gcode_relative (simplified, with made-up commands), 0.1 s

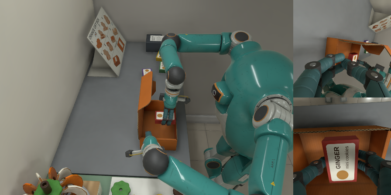R 390 62 108, 12 0 -99, 0 100 0, 52, tips 0 -35 145, 12 33 147, -12 33 147. L 461 266 185, 12 -76 -64, 10 -63 77, 0, tips 0 6 145, 12 -3 146, -12 -3 146. Base. Camera 442 827 920, 3 -74 -67, -100 -5 0

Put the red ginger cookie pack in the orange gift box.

T1 G91 G1 X3.7 Y7.3 Z-18.7 A0.0 B0.0 C0.0 S37.0
